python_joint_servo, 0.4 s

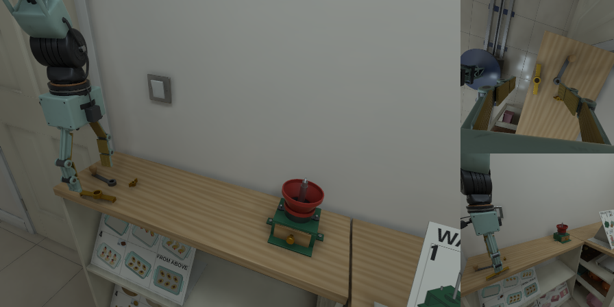R joints -22 33 120 -1 27 -76, 627 241 953, 0 0 -100, 99 15 0, 121. Torso joints 144. Camera 176 -356 1395, 82 31 -49, 38 -92 5
arm.servo_j([-0.386, 0.577, 2.099, -0.010, 0.465, -1.325])
arm.gripper.move(0.121)
torso.move(0.144)

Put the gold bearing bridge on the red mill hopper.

arm.servo_j([-0.383, 0.596, 2.107, -0.008, 0.437, -1.338])
arm.gripper.move(0.081)
